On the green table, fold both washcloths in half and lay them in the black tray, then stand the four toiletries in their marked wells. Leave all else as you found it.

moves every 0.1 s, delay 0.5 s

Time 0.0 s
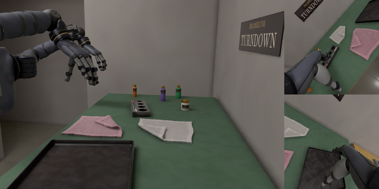C513 R445535462500600500590500457096t515488623i521606624m504606625r487607622l472604602e382500403 L428541608500600500410500543096t515512623i521394624m504394625r487393622l472396602e337527618

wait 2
Li501500500r500511501l500502501
Li502500500m501500500r500542494l502524507
Li502500500m502500500r502563467l506554496
Lr503550448l507561468
Ll505538455
Ll501511465
Ll500500486
Lr500500498l501500496
Lr500499496l501499497
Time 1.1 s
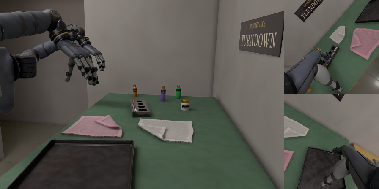C513 R445535462500600500590500457096t515488623i521606624m504606625r487607622l472604602e382500403 L428541608500600500410500543096t515512623i523395624m505394625r488438613l474424609e337527618

Ri501500500r500489501l500498501 Lr500500498l501500498
Ri502500500m501500500r500458494l502476507 Lr500500498l500499499
Ri502500500m502500500r502437467l506446496 Lr500500498l500499499
Rm502500500r503450448l507439468
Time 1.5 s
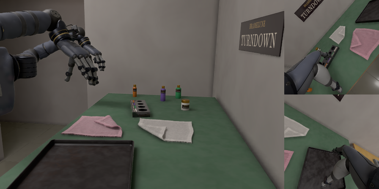C513 R445535462500600500590500457096t515488623i521606624m504606625r487607622l472604602e382500403 L428541608500600500410500543096t515512623i523394624m506394625r490461570l478462563e337527618

Rl505462455
Rl501489465
Rl500501487
Rr500501495l501500495
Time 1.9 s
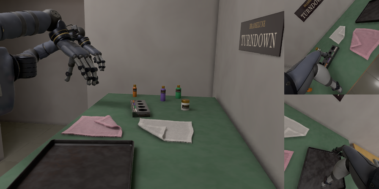C513 R445535462500600500590500457096t515488623i522605624m504606625r487589622l472597606e382500403 L428541608500600500410500543096t515512623i523394624m506394625r490460568l479462561e337527618

Rl501501496 B502500504
Rr500500498l501500498 B508500514
Rr500500499l500501499 B517500529
L501501500 B525501544
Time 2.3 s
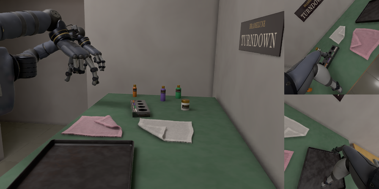C513 R445535462500600500590500457096t515488623i523606624m506606625r490539571l479537566e382500403 L428541608500600500410500543096t515512623i523394624m506394625r490460566l479461560e337527618

R503501501 B531502556
L500500501 B536502564
B540502569
R500500500 L500500501 B542503573
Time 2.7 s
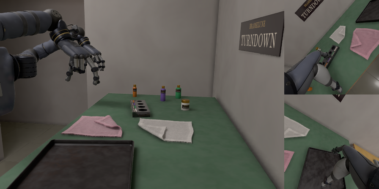C513 R446534463500600500591500459096t515488623i523606624m506606625r490540567l479539560e384500403 L427541609500600500409500541096t515512623i523394624m506394625r490460566l479461560e336527617

R501501500 B543503575
B541503571
B538502565
B533502558
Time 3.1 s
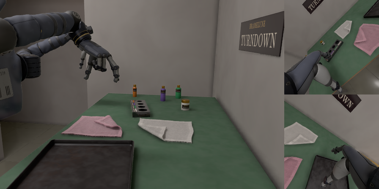C513 R462535479500600500596500473096t515488623i523606624m506606625r490540566l479539560e410500410 L420541620500600500404500527096t515512623i523394624m506394625r490460566l479461560e329527613

B527502548
R499499499 L499499499 B520501535
B512501519
R499499498 L500499498
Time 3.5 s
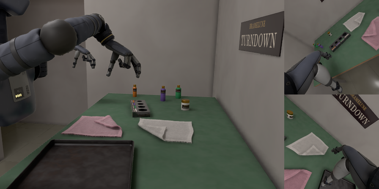C513 R480535504500600500600500495096t515488623i523606624m506606625r490540566l479539560e444500425 L408541633500600500400500505096t515512623i523394624m506394625r490460566l479461560e320527606

R499499497 L501499498
hold
hold
hold
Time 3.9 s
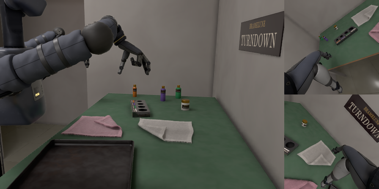C513 R488535523500600500599500510096t515488623i523606624m506606625r490540566l479539560e464500440 L398541639500600500401500490096t515512623i523394624m506394625r490460566l479461560e315527600

hold
hold
R500502498t500502501i500497501m500498500 L505501495t500498501i500503501m500502500 B500500500
R501504497500501500500t500510501i500487501m500490500 L513504490500501500500t500490501i500513501m500510500
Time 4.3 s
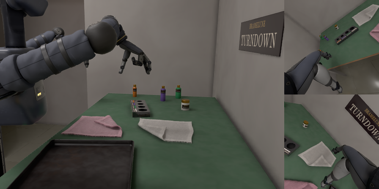C513 R488535523500600500599500511096t515488623i523606624m506606625r490540566l479539560e466500441 L398541639500600500401500489096t515512623i523394624m506394625r490460566l479461560e315527600

R503508495500502500500t500511501i500486501m500488500 L524507482500502500500t500489501i500514501m500512500
R505511493500503500500t500514501i501489500m500488500 L532509475500503499500t500486501i501511500m500512500
R505513491500503499500t500512500i501490500m500488500 L537510470500503499500t500488500i501510500m500512500
R504514491500503499500t500512500i500489500m500488500 L538511469500503500500t500488500i500511500m500512500
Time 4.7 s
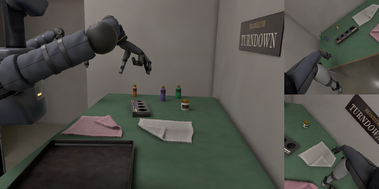C513 R489535524500600500599500511096t515488623i523606624m506606625r490540566l479539560e466500441 L398541640500600500401500489096t515512623i523394624m506394625r490460566l479461560e315527600

R504514491500503500500t500512500i500489500m500488500 L539511469500503500500t500488500i500511500m500512500
R505514491500503500500t500503500i499500500m500499500l500500499 L540511469500503499500t500497500i500500499m500501500
R505514491500503499500t500507499i500498499m500497499r500500498l500500498 L540511469500503499500t500493499i500502499m500503499r500500498l500500498
R504514491500503499500t500502500i500498500m500496500r499500500l500500499 L539512469500503499500t500497500i500502500m500503500r499500500l500501500
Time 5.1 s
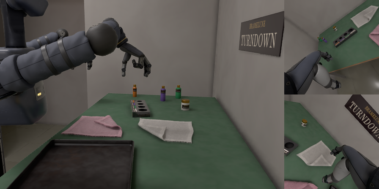C513 R490538522500600500600500509078t515500624i523591626m506594625r490540566l479539560e467502439 L407544633500600500400500492077t515500624i523409626m506406625r490460566l479461560e317527602

R504513492500503500500t499500500i500499500m500499500r500500501 L539512468500503499500t499500500i500502500m500501500r500500501l500500501
R505514492500503500500t500505500i500496500m500496500r500500499 L539511468500503499500t500495500i500504500m500504500r500499500l500499500
R505514491500503500500t500502500i500499500m500499500r500501500l500500501 L539511469500503499500t500498500i500501500m500501500r500499500l500499500e543507523
R504514491500503500500t501507499i500496499m500496499r500500499l500500499 L539511469500503499500t501493499i500503500m500503499r500500499l500500499
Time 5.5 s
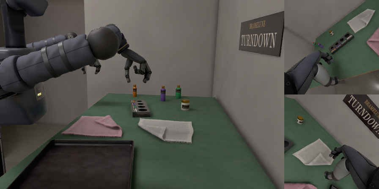C513 R492544518501600500600499504052t515513625i524580626m506581625r490540566l479539560e468504436 L424549619500600500400500496052t515487625i524420625m506419625r490460566l479461560e325524609

R504513491500503499500t500498500i500501500m501500500r500500501l500500501 L539511469500503499500t500502500i500499500m501500500r500500501l500501501
R505514491500503499500i500501500 L539512469500503499500
R505514491500504500500m500501501 L539511470500503499500
R505514491500503500500 L539511469500503499500
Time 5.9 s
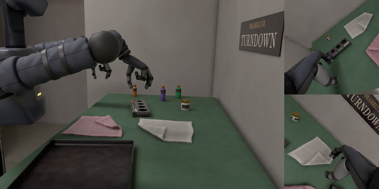C513 R494550514502600500600498499048t515515624i523579625m506579625r490540566l479539559e469507433 L441554606501600500400501501048t515484624i524422625m506420625r490460566l479461559e339522619

R504514491500503499500 L539512469500503499500
R504514491500503499500 L539511469500503499500
R504513491500503500500 L539511469500503499500
R504513491500503500500 L539511469500503499500
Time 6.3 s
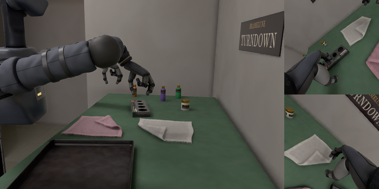C513 R496556511503600500600497495045t515517624i524577625m507577625r490540566l478539560e470510430 L458559593502600500400502505045t515482624i524423625m507422625r490460566l478461560e361527627

R504514491500503500500 L539512469500503499500
R504514491500503500500 L539511469500503499500e546512483
R505514491500503499500 L539511469500503499500e543509481
R505513492500503499500 L538510469500503499500
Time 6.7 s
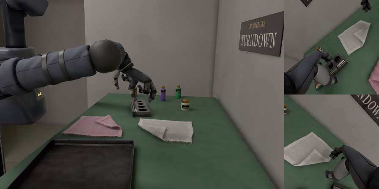C513 R498562507503600500599497490046t515516624i524578625m506578626r490540566l478539560e470513428 L475564580503600500401503510046t515484624i524422625m507422625r490460566l478461560e386535628

R504513492500503500500 L537511470500503499500
R504512492499503500500 L535510473500503499500
R503509494 L526508480500502499500
R501505496500502499500 L516505487500502499500
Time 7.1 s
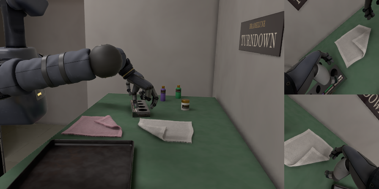C513 R500568503503600500599497486046t515516624i524578625m506578626r490540566l478539560e471516425 L492569566503600499401503514046t515484624i524422625m507422625r490460566l478461560e408542622

R500502498 L507501494
L502499498500500499500
hold
hold
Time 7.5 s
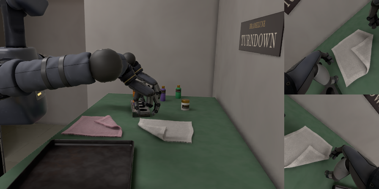C513 R502574499504600499598496481046t515516624i524578625m506578626r490540566l478539560e471519424 L509574554503600499402503519046t515484624i524422625m507422625r490460566l478461560e426546612

hold
R502502503500499500500t500509500i500492500m500491500 L505503499500497500500t500492500i500508500m500508500
R505506507500497500500t500512500i500488500m500487500 L513506497500494500500t500488500i500512500m500512500
R510511512500495501500t500512500i500488500m500487500 L524511494500490500500t500488500i500511500m500512500
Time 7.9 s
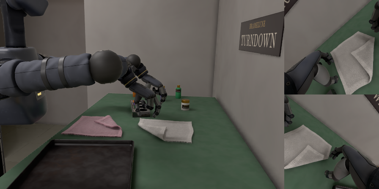C513 R502575498505600499598495480046t515516624i524578625m506578626r490540566l478539560e471520423 L513575550504600499402504520046t515484624i524422625m507422625r490460566l478461560e430547609

R515514517500494501500t500510500i500490500m500494499 L534515491500486500500t500490500i500510500m500510500
R517516520500493500500t500503500i500495500m500495499 L539518490500483500500t500498500i500501500m499501500r500500499l501500499
R518517521500493499500t500503500i500496500 L541518489501482500500t500499500i500502500m500502500r500501500
R518517521501493499500i500499500m500498500 L542518489501481499500t500499500e528500460
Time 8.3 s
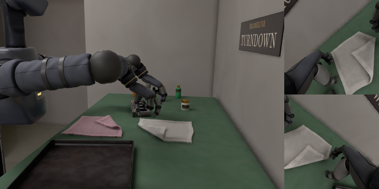C513 R503575499505600499598495480043t515518624i524576625m506576626r490540566l478539560e471520424 L514575550504600499402504519043t515482624i524424625m507424625r490460566l478461560e430547608

R517516520501493500500t500507498i500497499m500497499r500500498l501500498 L541517489500481499500t501494498i499504499m500505499r500500499
R516516518500493500500t500502499i500499500m500499500r500500499l501500500 L539517490500483499500t500499500i500501500m500501500r500499500
R514516517500494500500t500505498i500497499m500498499r500500499l500500499 L534518491500485499500t500495499i500502500m500502499r500499499
R510515512500496500500t500499500i500501500m500501500r500500501l500500501 L524517494501489499500t499500501m500500501r500500501l500500501
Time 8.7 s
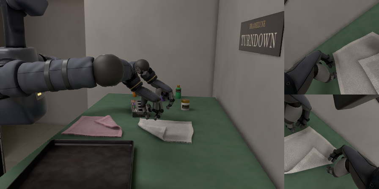C513 R508581506504600499599496489016t515531624i524562625m506563625r490540566l478539560e472523429 L527581547504600500400504500017t515469624i524437625m507437625r490460566l479461560e440550598

R506514507501497499500t500504499i500498499m500498499r500500499l500500499 L514515497501494499500t500498500i500501500m500502500r499500500l500499500
R501513503t501508498i499497499m500496499r500500497l501500497 L506513499500497499500t500502500i500499500m500499500l500500501
R500511501500500500500t501509498i499496499 L501512500t500501500i500500501m499500500
R500508500r500500497 L500509500i500501500m500499500
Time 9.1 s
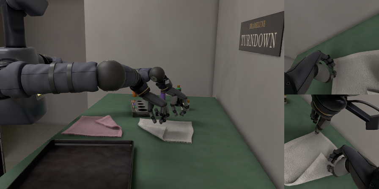C513 R516588514504600499600496499009t515535623i524559625m506560624r490540565l479539559e473528436 L545589543503600501404504473012t516466623i523438625m506439625r490460566l479461559e451550580

R500506500t499491503i501504502m500504502r500500502l500500502 L500506500i500501500r501500500
Rr500500502l500500502
Rt499490503i501505502m500504502r500500502
Rt499493502i501504501m500503501r500500502l500500502 L500503500t500501501
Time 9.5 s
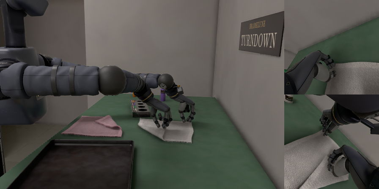C513 R519595518504600500600496504004t516539622i523558624m506558624r490540564l479539558e473532439 L552596541504600502407504463011t515466624i524439625m507440625r490460566l479461559e455551569

Rt499494501i501504500m500503501 Lm500500501
R500502499t500494501
R498502498i500503501
R494502496
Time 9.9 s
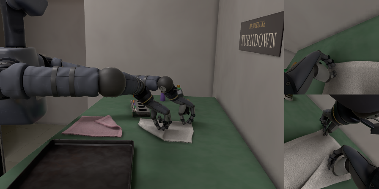C513 R518597518504600500600496504005t515538623i523558625m506558624r490540564l479539558e473533440 L552598541504600502407505462012t515466624i524439625m506439625r490460566l479461560e455552569

R487501491 Lt500502500
R480501487t499496501
R476502484
R474502483i500499499m500499500
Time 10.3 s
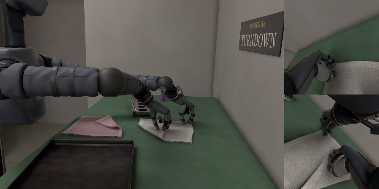C513 R518597518504600500600496504012t515534624i524560625m506560625r490540566l479539560e473533440 L552598541505600502407505462012t515466624i524439625m506439626r490460566l479461560e455552569

R472502482i500498499
R472502482i500497499
R472502482m500498499
R472502482i499497499 Lm500499500
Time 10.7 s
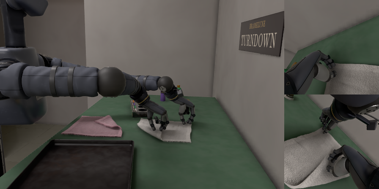C513 R513597515504600500600496504015t516532624i524563626m506562626r490540566l479539560e473532435 L552598541504600502407505462012t515467624i524439625m506440626r490460566l479461560e455552569

R472501482t499499500m500498499 Lt500502501
R472501483t500502499m500498499
R473501483t500503500i500498500
R475499484t500502500i500499500m500499500
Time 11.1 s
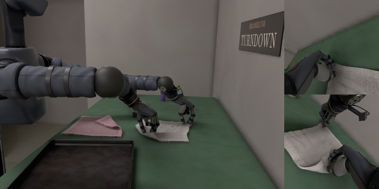C513 R502597508504600500600496504015t516532625i524563626m506562626r490540566l479539560e472531427 L552598541504600502407505462012t515467624i524440625m506440626r490460566l479461560e455552569

R478495486i500500501m500500501e498502487
R481490488i500501500e498498490 L499500500e499499501
R486483492i500501500m500501500 L499494500t500503500e501496503
R491477495 L500487500
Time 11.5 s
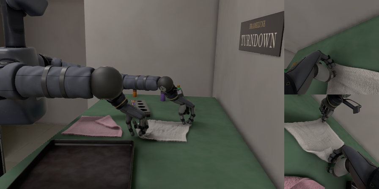C513 R490597500504600500600496504015t515531625i523560625m506561625r490540566l479539560e472531421 L552598541504600502407505462012t515466624i524440625m506439625r490460566l479461560e455552569

R495479497 L500483500t500501500
R497484498 L500485500t500499500
R499492499 L500491500t500498500m500501500
hold
